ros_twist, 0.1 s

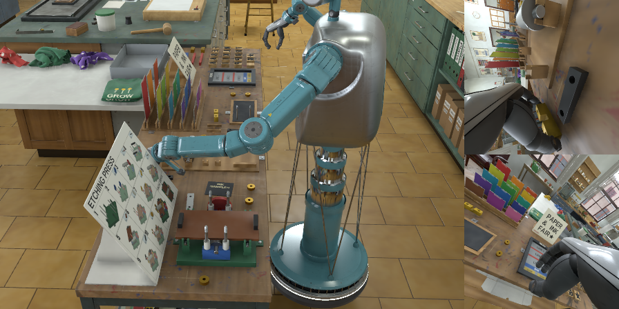R 345 -420 210, 0 0 -100, 100 0 0, 27, tips 14 26 124, 21 68 125, 4 68 125. L 631 429 9, 64 26 -72, -37 93 0, 47, tips 15 -5 125, 15 -91 126, 6 -44 68. Base. Camera -79 1668 949, 24 -81 -53, -96 -29 0

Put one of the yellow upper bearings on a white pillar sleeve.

right_twist: {linear: {x: 0.000, y: 0.000, z: 0.000}, angular: {x: 0.00, y: 0.00, z: 0.00}}
right_gripper: {position: 0.027}
right_thumb: {thumb_x: 0.000, thumb_y: 0.000, thumb_z: 0.000}
right_index: {index_x: 0.000, index_y: 0.000, index_z: 0.000}
right_middle: {middle_x: 0.000, middle_y: 0.000, middle_z: 0.000}
left_twist: {linear: {x: 0.000, y: 0.001, z: 0.057}, angular: {x: 0.00, y: 0.00, z: 0.00}}
left_gripper: {position: 0.032}
left_thumb: {thumb_x: 0.000, thumb_y: 0.000, thumb_z: 0.000}
left_index: {index_x: 0.001, index_y: 0.019, index_z: -0.001}
left_middle: {middle_x: 0.000, middle_y: 0.000, middle_z: 0.000}
cmd_vel: {linear: {x: 0.000, y: 0.000}, angular: {z: 0.00}}
